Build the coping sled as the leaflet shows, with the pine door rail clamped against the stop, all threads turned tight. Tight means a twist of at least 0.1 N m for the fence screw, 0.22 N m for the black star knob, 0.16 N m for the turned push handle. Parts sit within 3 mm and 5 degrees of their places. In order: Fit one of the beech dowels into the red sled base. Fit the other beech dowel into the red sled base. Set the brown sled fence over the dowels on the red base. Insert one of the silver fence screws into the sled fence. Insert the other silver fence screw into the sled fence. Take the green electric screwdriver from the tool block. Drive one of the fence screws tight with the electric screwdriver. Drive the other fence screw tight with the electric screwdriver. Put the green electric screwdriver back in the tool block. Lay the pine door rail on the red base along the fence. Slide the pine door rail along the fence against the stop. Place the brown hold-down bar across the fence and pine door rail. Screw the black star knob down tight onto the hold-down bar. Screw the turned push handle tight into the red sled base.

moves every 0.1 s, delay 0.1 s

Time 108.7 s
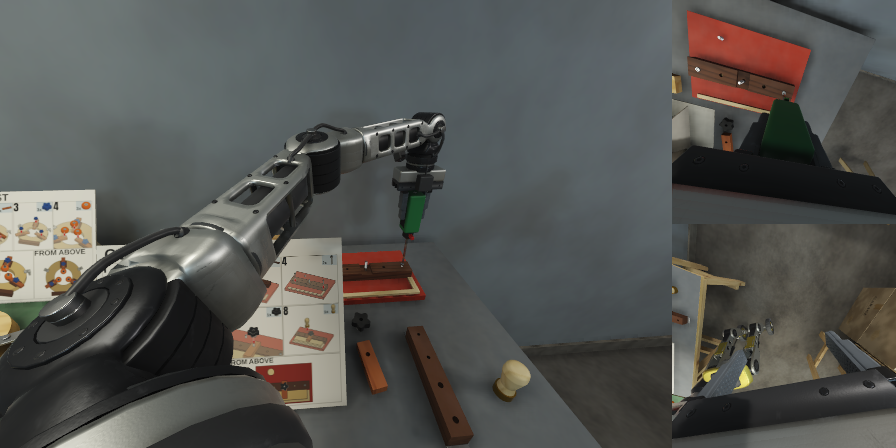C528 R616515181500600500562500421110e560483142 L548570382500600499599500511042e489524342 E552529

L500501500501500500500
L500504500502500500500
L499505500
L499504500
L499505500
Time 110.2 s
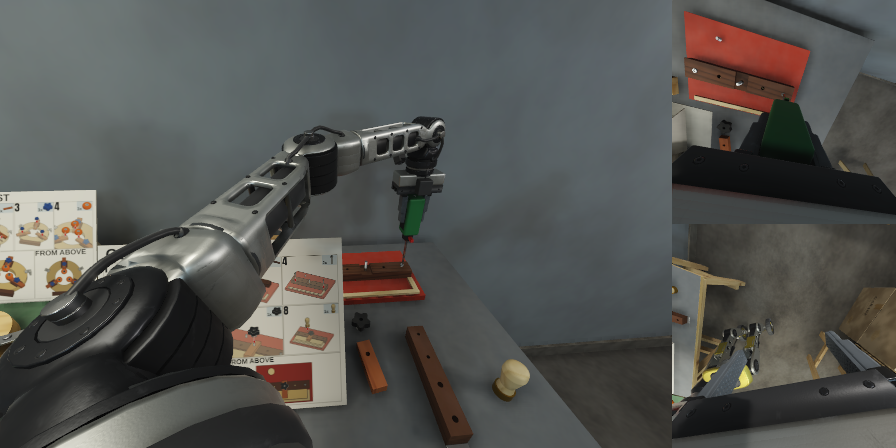C528 R616515181500600500562500421110e560484143 L548572382501600501599499511042e488525343 E552529

hold
hold
hold
hold
hold
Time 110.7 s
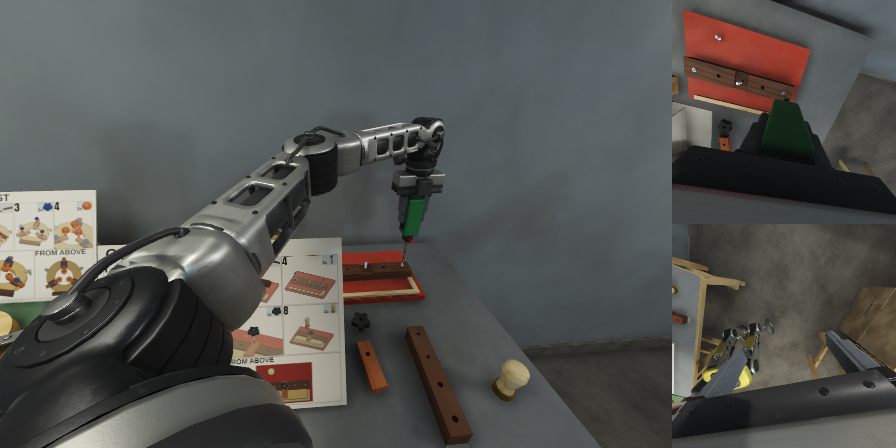C528 R616515181500600500562500421110e560484143 L548572382501600500599499511042e488525343 E552529

hold
L501508501
hold
hold
hold
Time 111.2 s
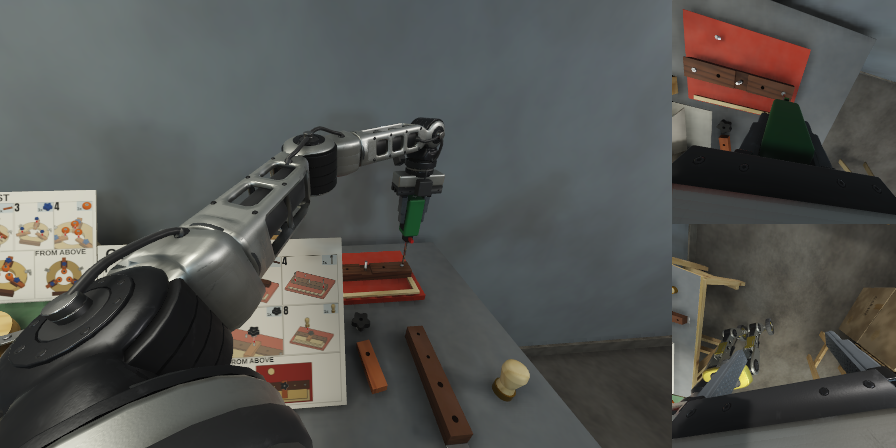C528 R616515181500600500562500421110e560484143 L548572382501600500599499511042e488525343 E552529

hold
hold
hold
hold
L500507502
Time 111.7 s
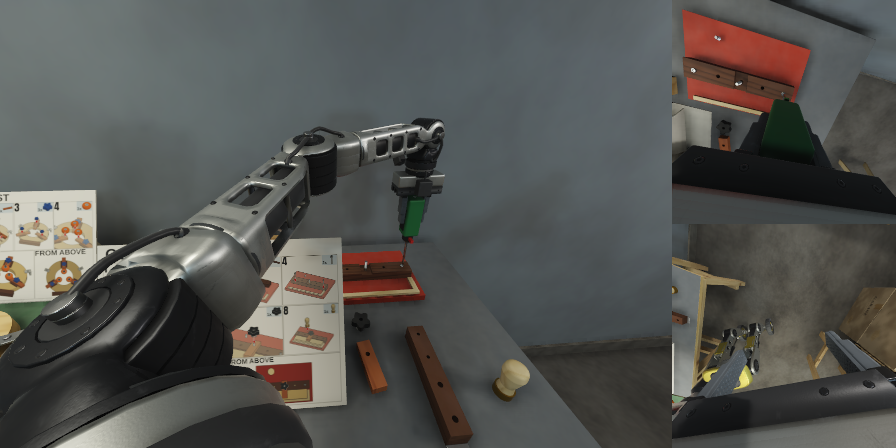C528 R616515181500600500562500421110e560484142 L548573382501600500599499511042e488525343 E552529

hold
L501507502
hold
hold
hold
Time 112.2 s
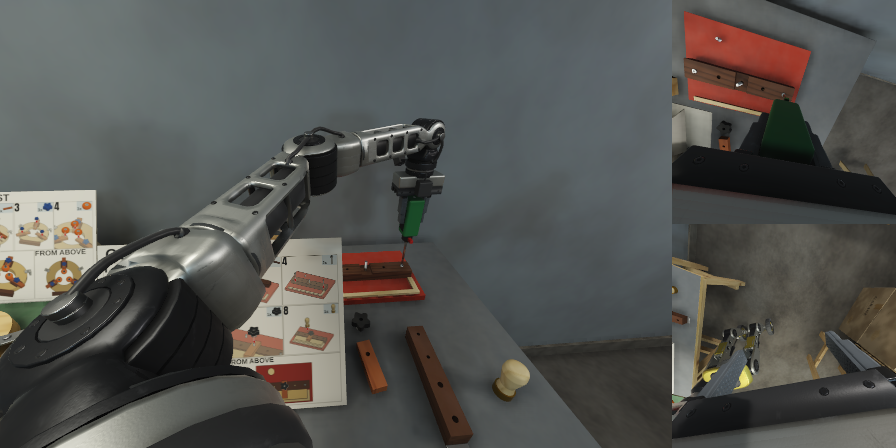C528 R616515181500600500562500421110e560484142 L548573382501600501599499511042e488525343 E552529

hold
hold
L499507500
hold
hold
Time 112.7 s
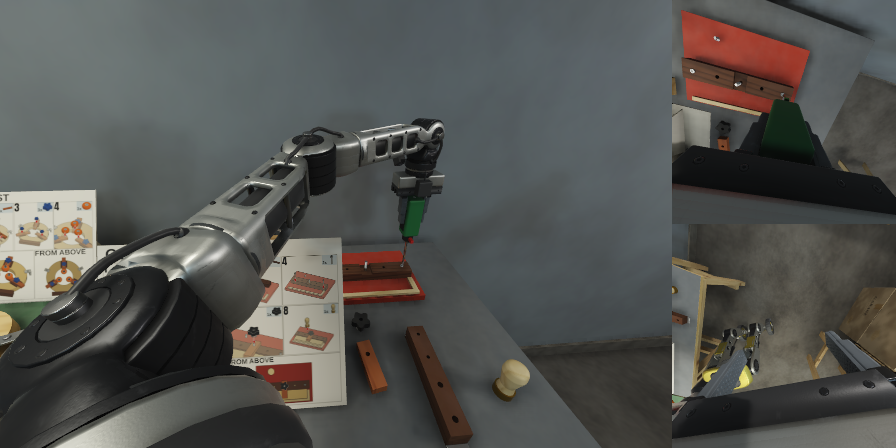C528 R616515181500600500562500421110e560484142 L548573382501600501599498511042e488525343 E552529

L499508501
hold
hold
hold
hold
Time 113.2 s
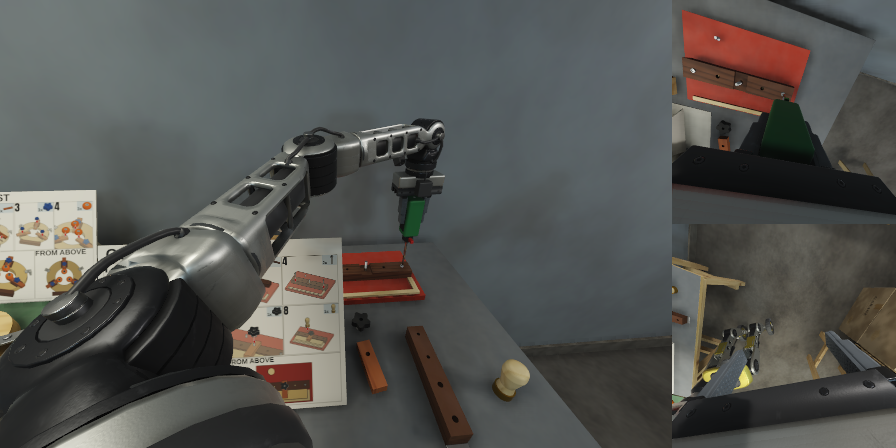C528 R616515181500600500561500421110e560484143 L548573382501600501599499511042e488525343 E552529

hold
hold
hold
hold
hold
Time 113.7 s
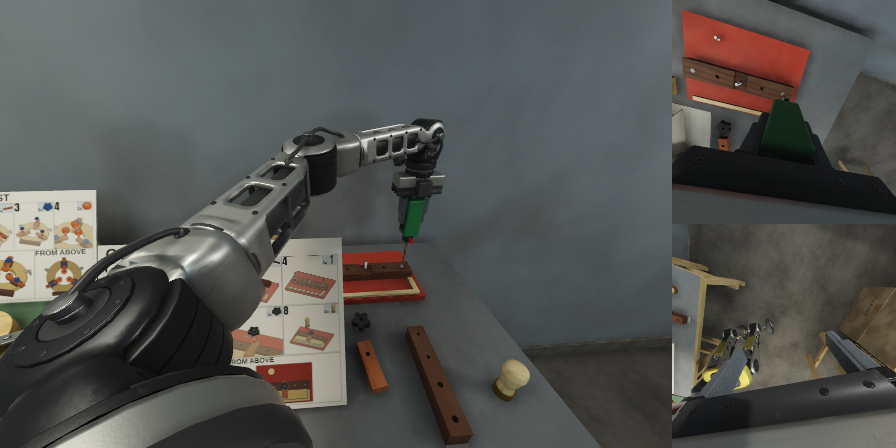C528 R616515181500600500562500421110e560484143 L548573382501600501599499511042e488525343 E552529

hold
hold
hold
hold
hold
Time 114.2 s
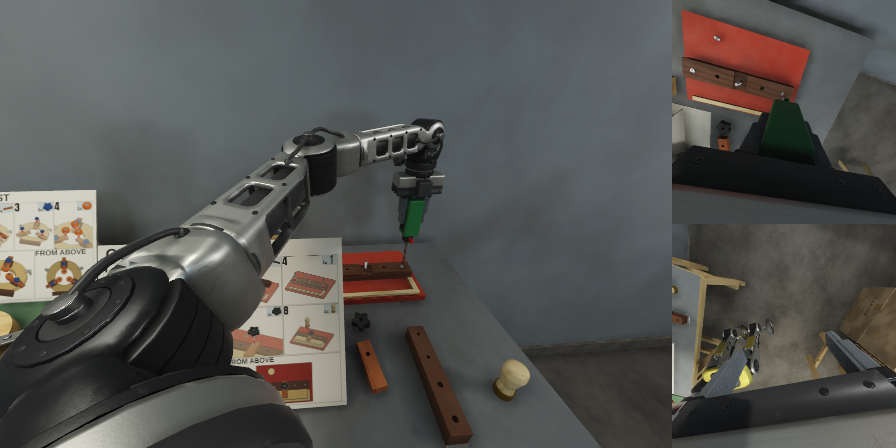C528 R616515181500600500562500421110e560484143 L548573382501600501599499511042e488525343 E552529

L499509501
hold
hold
hold
hold
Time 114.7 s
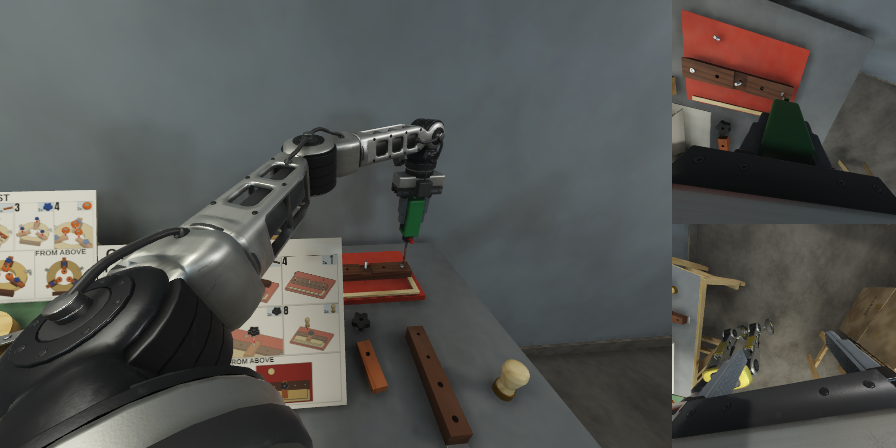C528 R616515181500600500562500421110e560484143 L549573382501600501599499511042e488525343 E552529

hold
hold
hold
hold
hold
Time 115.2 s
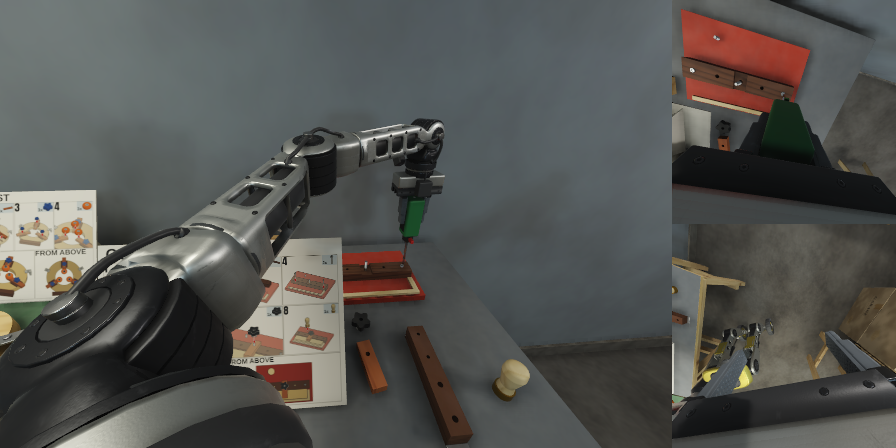C528 R616515181500600500562500421110e560484143 L548573382501600501599499511042e488525343 E552529

hold
hold
hold
hold
hold
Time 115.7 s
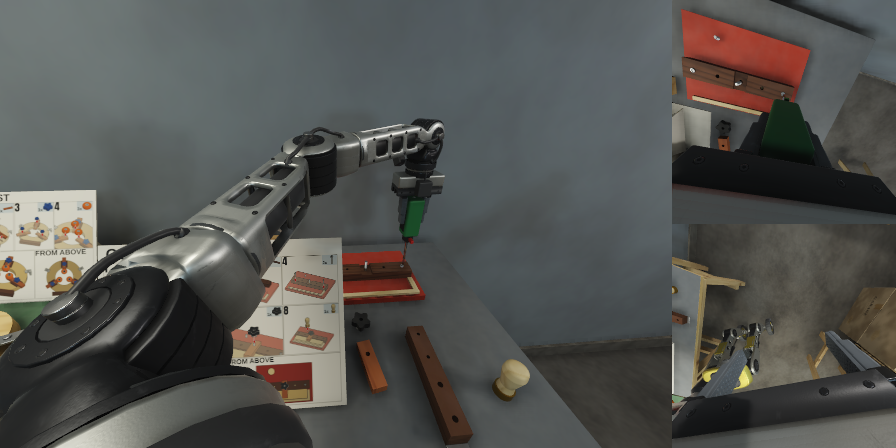C528 R616515181500600500562500421110e560484143 L548573382501600501599499511042e488525343 E552529

hold
hold
hold
hold
hold
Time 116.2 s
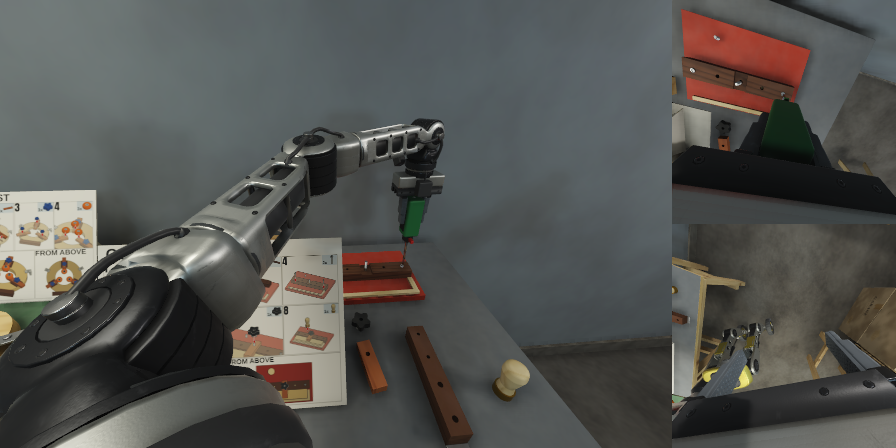C528 R616515181500600500562500421110e560484143 L548573382501600501599499511042e488525343 E552529

hold
hold
hold
hold
hold
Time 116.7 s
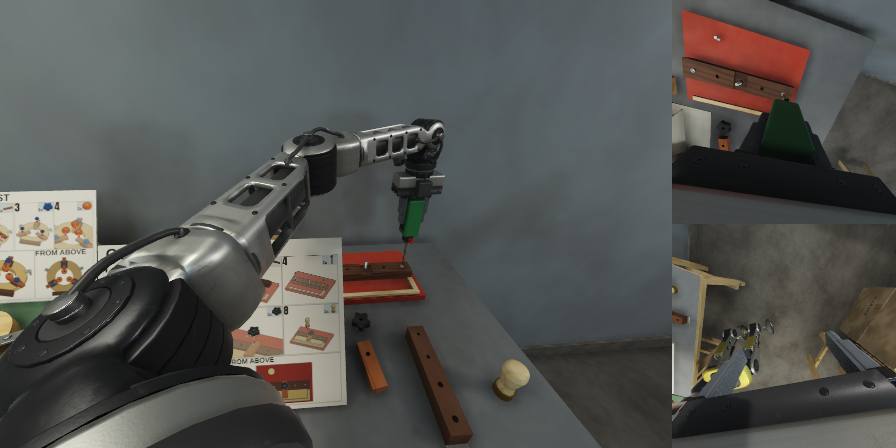C528 R616515181500600500562500421110e560484143 L548573382501600501599499511042e488525343 E552529

hold
hold
hold
hold
hold
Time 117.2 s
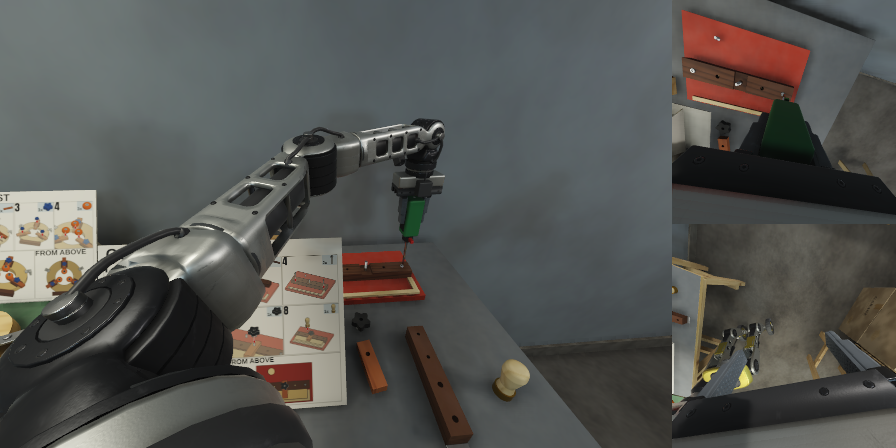C528 R616515181500600500562500421110e560484143 L549573382501600501599499511042e488525343 E552529

hold
hold
hold
hold
hold
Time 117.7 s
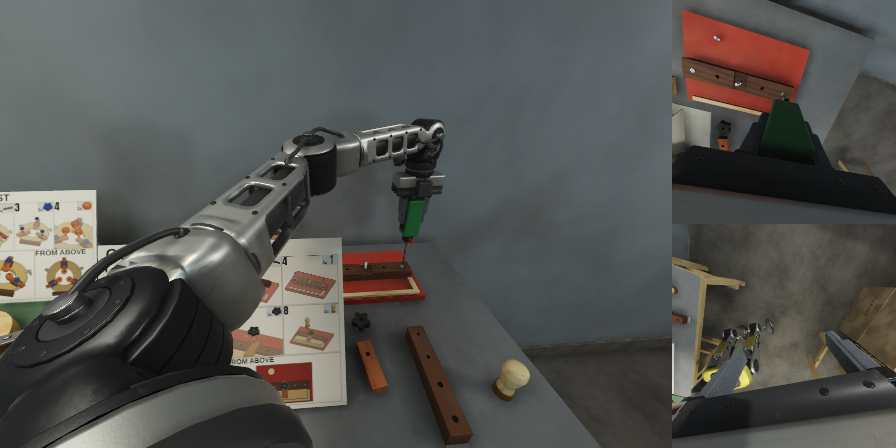C528 R616515181500600500562500421110e560484143 L548573382501600501599499511042e488525343 E552529

hold
hold
hold
hold
hold
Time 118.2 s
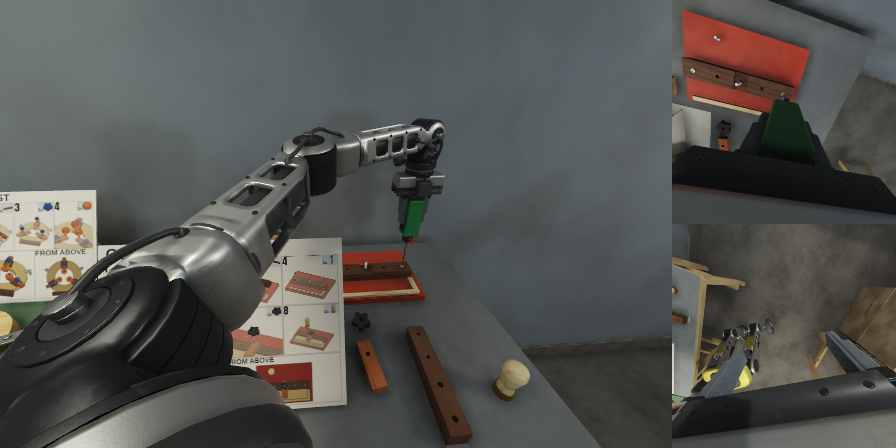C528 R616515181500600500562500421110e560484143 L548573382501600501599499511042e488525343 E552529

hold
hold
hold
hold
hold
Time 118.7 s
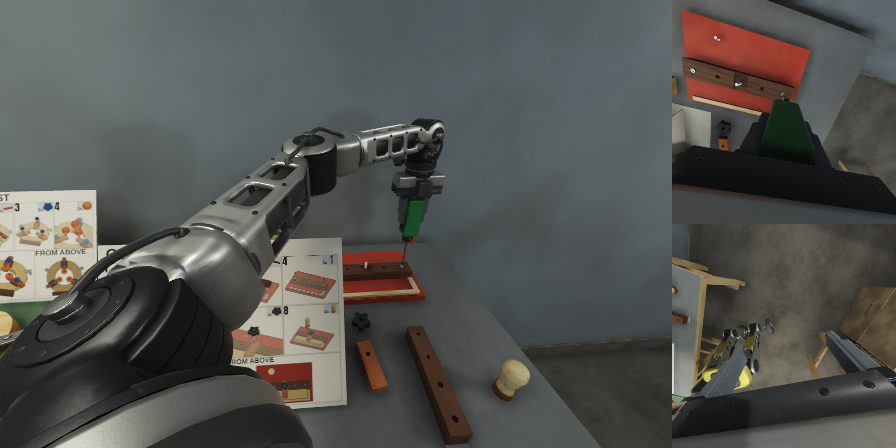C528 R616515181500600500562500421110e560484143 L549573382501600501599499511042e488525343 E552529

hold
hold
hold
hold
hold
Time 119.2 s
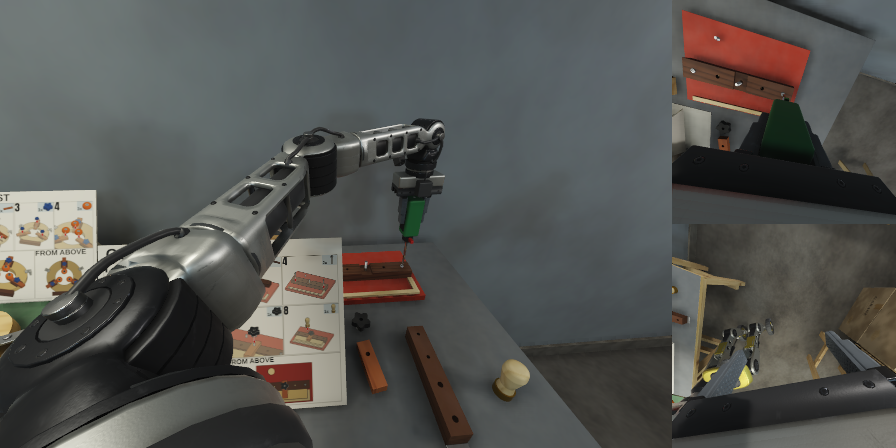C528 R616515181500600500562500421110e560484143 L549573382501600501599499511042e488525343 E552529

hold
hold
hold
hold
hold
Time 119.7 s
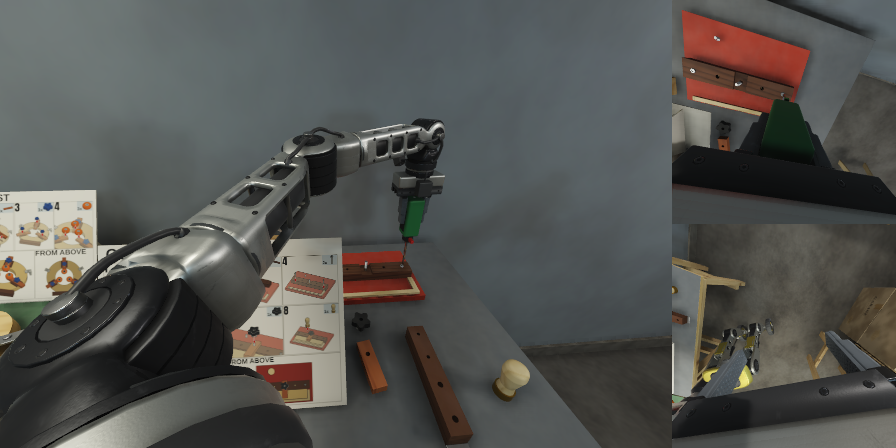C528 R616515181500600500562500421110e560484143 L549573382501600501599499511042e488525343 E552529

hold
hold
hold
hold
hold
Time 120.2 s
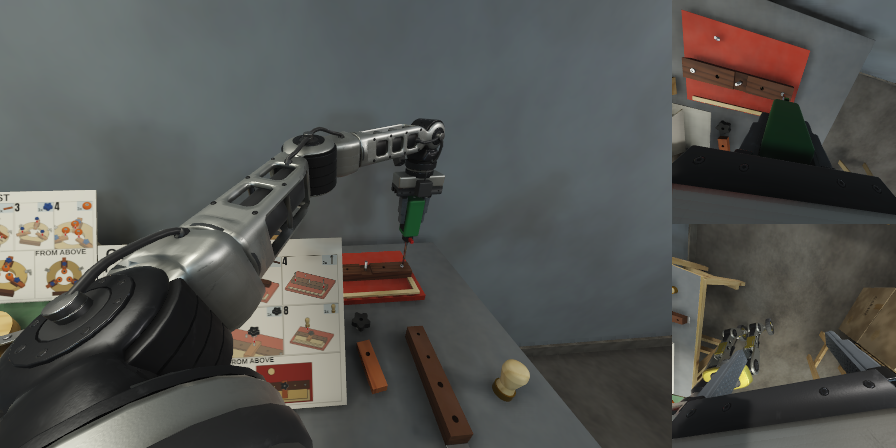C528 R616515181500600500562500421110e560484143 L549573382501600501599499511042e488525343 E552529

hold
hold
hold
hold
hold
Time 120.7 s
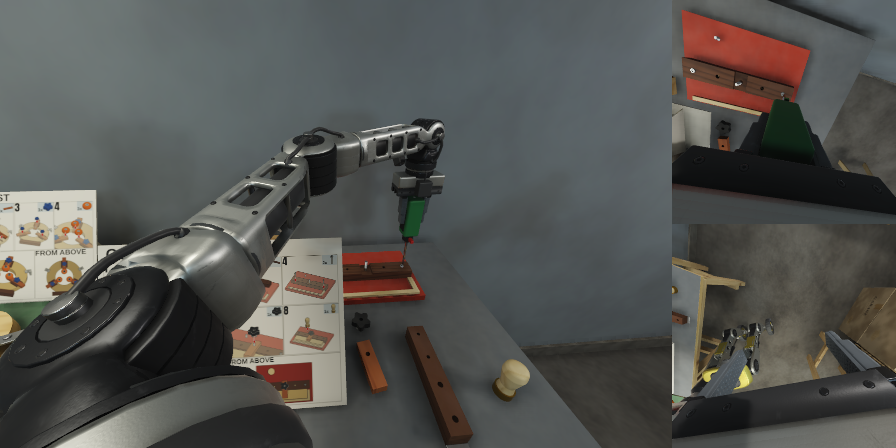C528 R616515181500600500562500421110e560484143 L549573382501600501599499511042e488525343 E552529

hold
hold
hold
hold
hold
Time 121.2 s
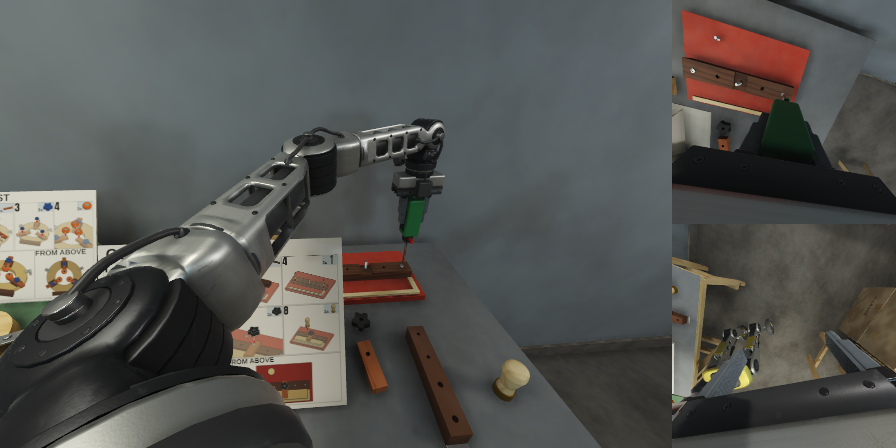C528 R616515181500600500562500421110e560484143 L549573382501600501599499511042e488525343 E552529

hold
hold
hold
hold
hold
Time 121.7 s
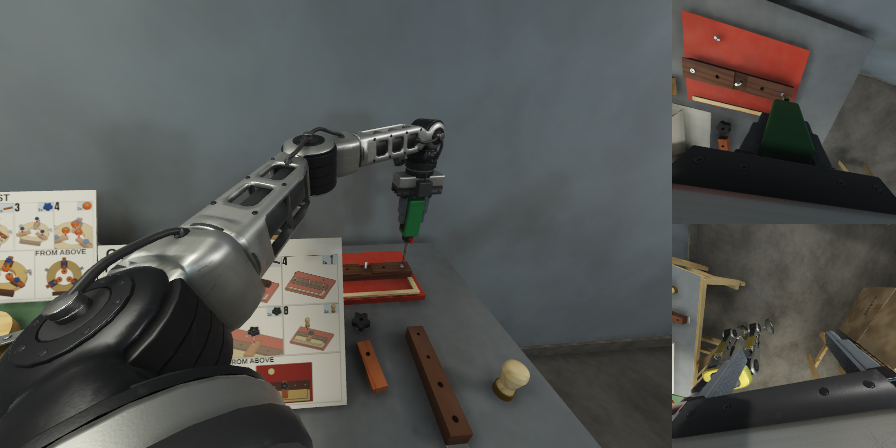C528 R616515181500600500562500421110e560484143 L549573382501600501599499511042e488525343 E552529

hold
hold
hold
hold
hold
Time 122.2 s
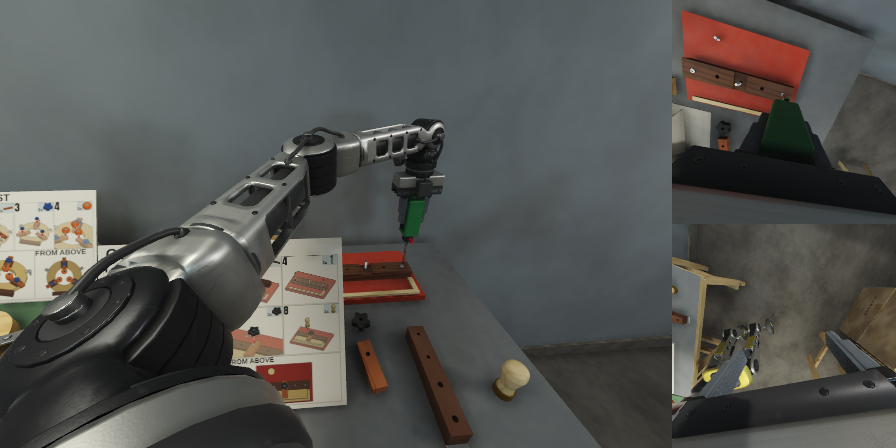C528 R616515181500600500562500421110e560484143 L549573382501600501599499511042e488525343 E552529

hold
hold
hold
hold
hold
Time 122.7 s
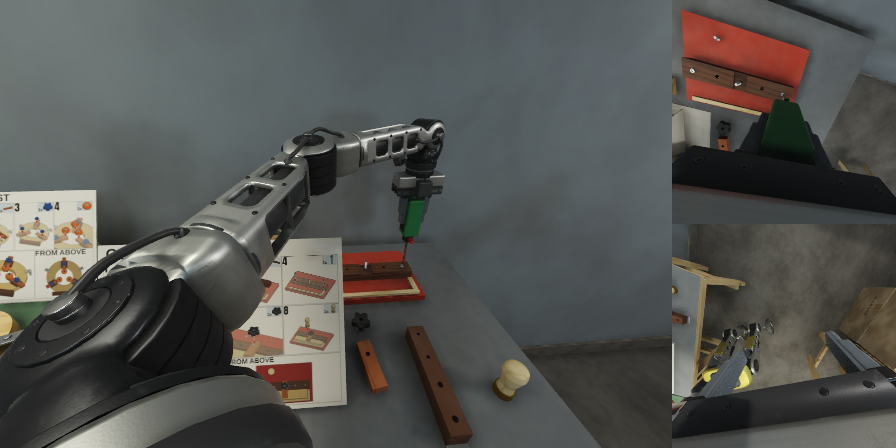C528 R616515181500600500562500421110e560484143 L549573382501600501599499511042e488525343 E552529

hold
hold
hold
hold
hold
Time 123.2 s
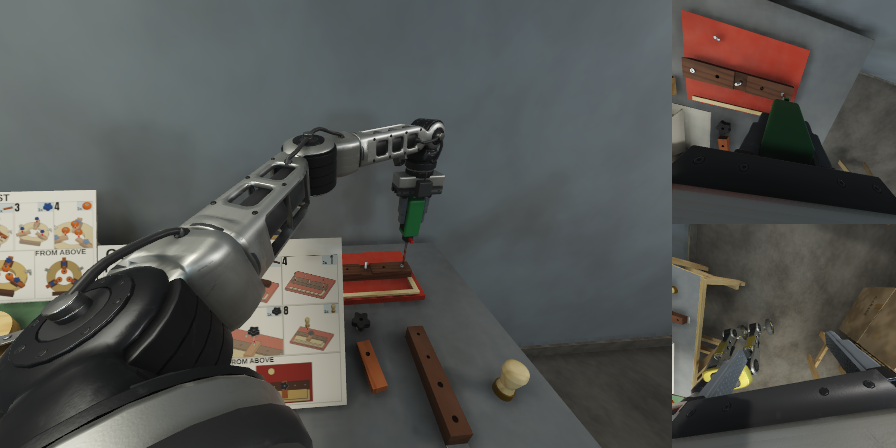C528 R616515181500600500562500421110e560484143 L549573382501600501599499511042e488525343 E552529

hold
hold
hold
hold
hold
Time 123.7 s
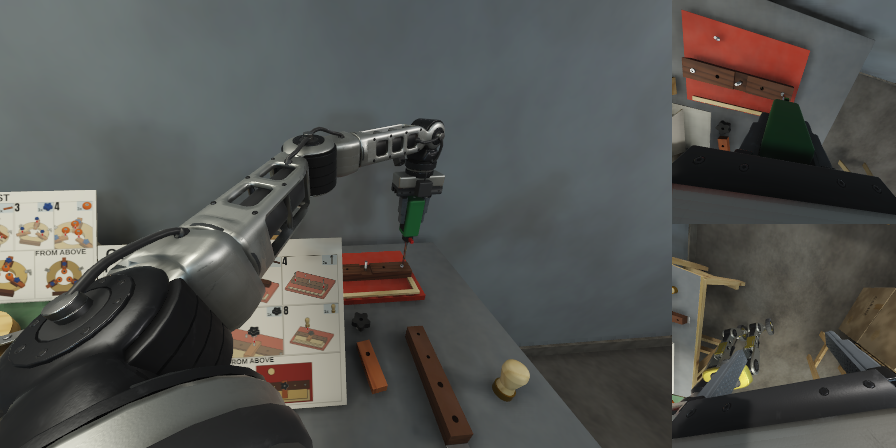C528 R616515181500600500562500421110e560484143 L549573382501600501599499511042e488525343 E552529

L499505501
L499502502
L499498501
L499495500
hold
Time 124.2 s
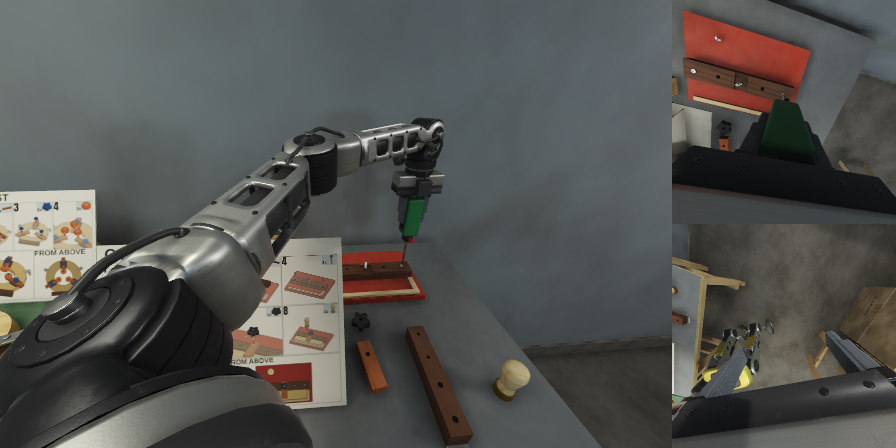C528 R616515181500600500562500421110e560483142 L548573382500600500599500511042e488525342 E552529

L500496500
hold
L500499500
hold
hold
L500500499
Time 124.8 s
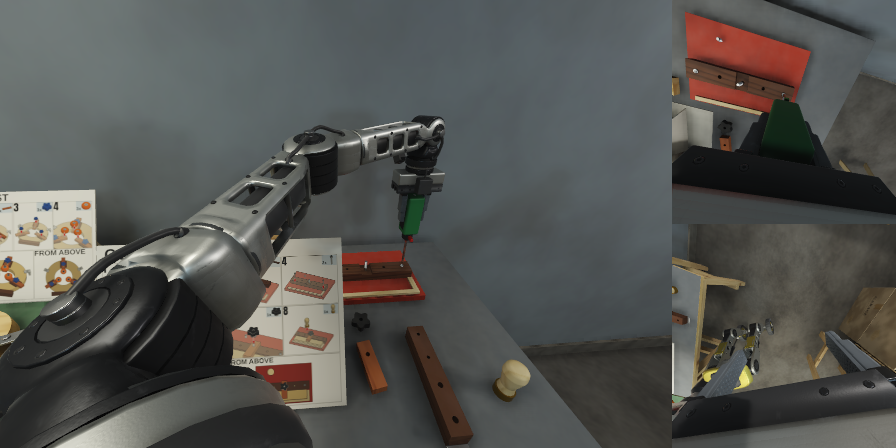C528 R616515181500600500561500421110e560483142 L548572382500600501599500511042e488525342 E552529

L500501498
L499502498
L499503499
L500504500
L501504500
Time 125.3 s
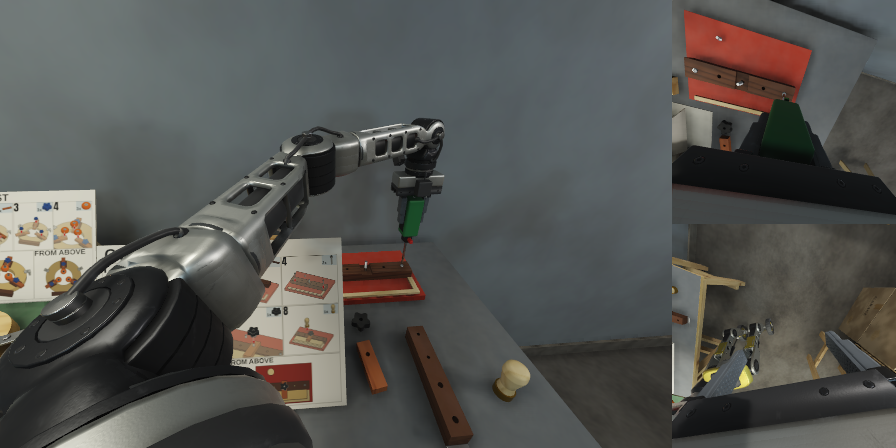C528 R616515181500600500562500421110e560483142 L548573382500600501599500511042e487525343 E552529

L500504500
L500506500
hold
hold
hold
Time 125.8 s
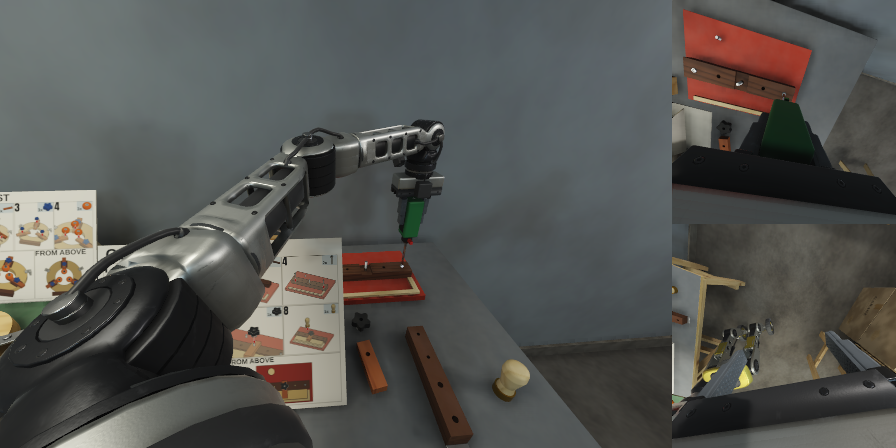C528 R616515181500600500561500421110e560484142 L548573382500600501599499511042e487525343 E552529

L500506500
hold
hold
hold
hold
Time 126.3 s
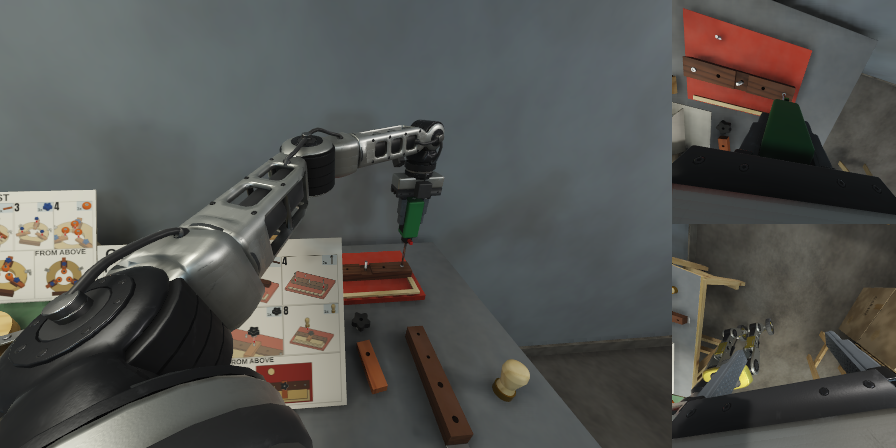C528 R616515181500600500562500421110e560484142 L548574382501600501599499512042e487525343 E552529

hold
hold
hold
hold
L501503500500502501500
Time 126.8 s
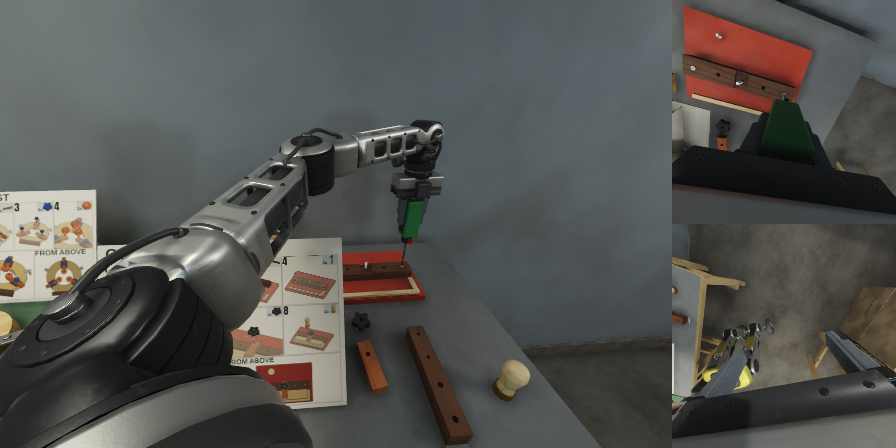C528 R616515181500600500562500421110e560484142 L548574382501600501599499514042e487525343 E552529

L501500500500500500500
L500498500
L500496499500500500500
L500493499
L500489499
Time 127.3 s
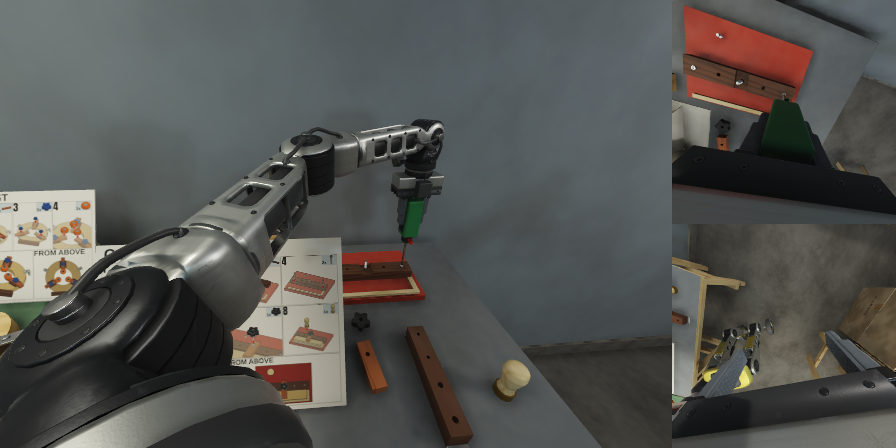C528 R616515181500600500562500421110e560483142 L548573381500600501599500514042e487525342 E552529

hold
L500495499
hold
hold
L497485500
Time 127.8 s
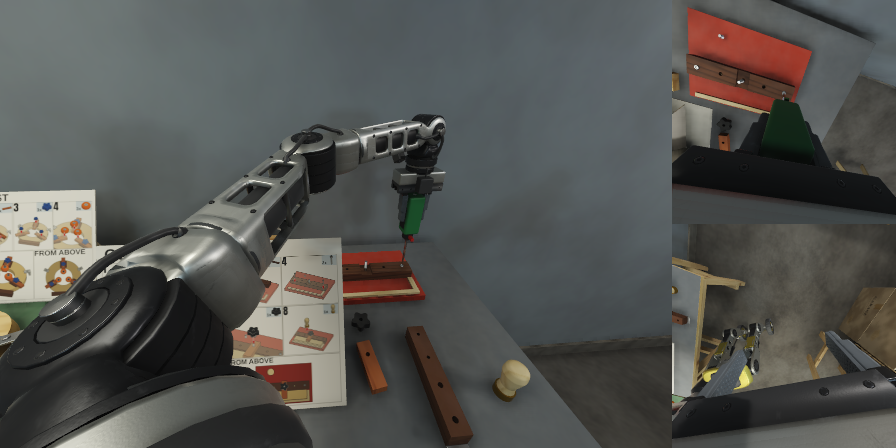C528 R616515181500600500561500421110e560483142 L548571381500600501599499514042e487524342 E552529

L491472502
L476470506
L459478510
L448488512
L445495512
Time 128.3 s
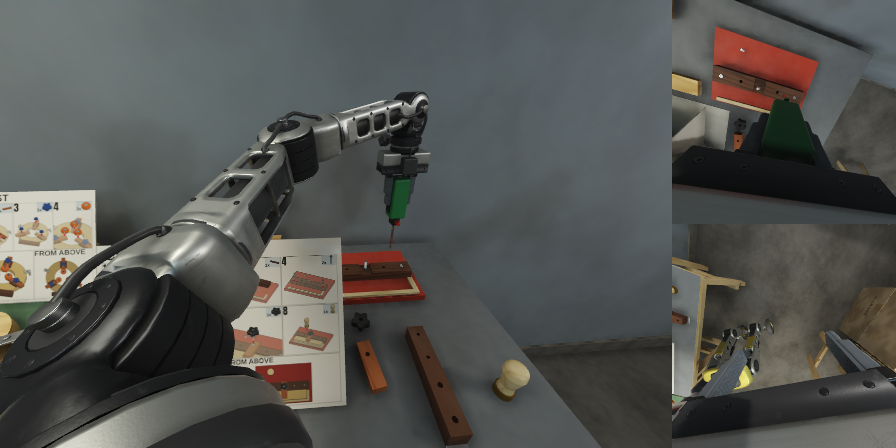C528 R616515181500600500562500421110e560484142 L535560385501600501599499514042e480520343 E552529

L445499512
L446499513e459502500
L446499513
L445499513
L445499513
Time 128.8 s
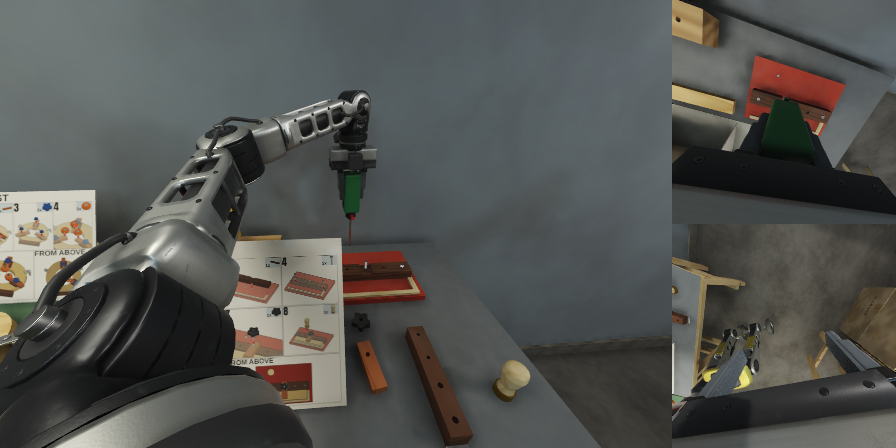C528 R616515181500600500561500421110e560484142 L506560392501600501599499514042e456522345 E552529

L446499512
L446498512
L445499513
L445499513
L446499513499499500500
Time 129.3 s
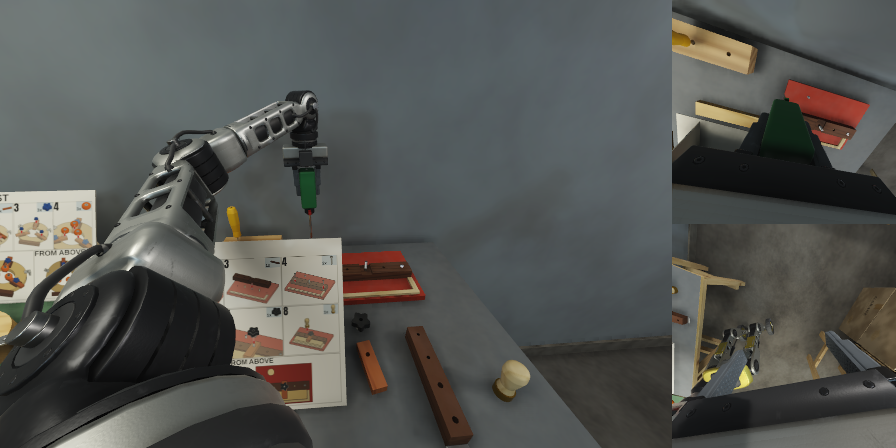C528 R616515181500600500562500421110e560484142 L476560399501600501599499514042e440527342 E552529

L446498513
L446499513500500501500
L446500512
L448502512
L462510509
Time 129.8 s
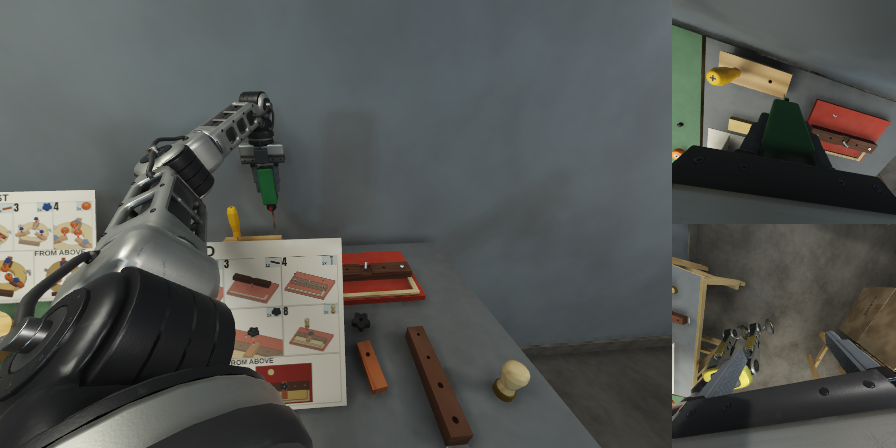C528 R616515181500600500562500421110e560484142 L447560406501600499599499514042e434529340 E552529

L480517506
L492514503
hold
hold
hold
hold
